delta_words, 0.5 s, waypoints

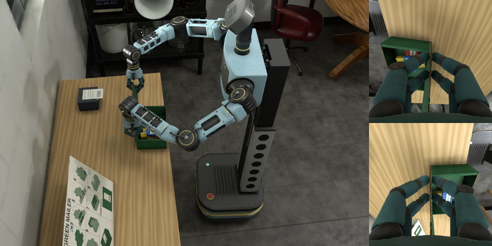R -250 1426 1415, 1 99 -14, 100 -1 1, 1, tips 19 -8 131, 19 9 131, -19 9 131, -19 -8 131. L -236 1425 1121, -1 99 14, -99 1 -17, 0, tips 18 8 132, 19 -8 132, -19 -9 132, -19 8 132. Base. Camera 2395, 0 77 64, 100 -1 0

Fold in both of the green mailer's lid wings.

R right 40 near 15 tipnear 2 cw 48 tipleft 4 close 1t500516491i500477487m500475486r500524486 L right 35 down 5 away 20 tipaway 1 ccw 46 tipleft 4t500484490i500524485m500526484r500476485 B500500500
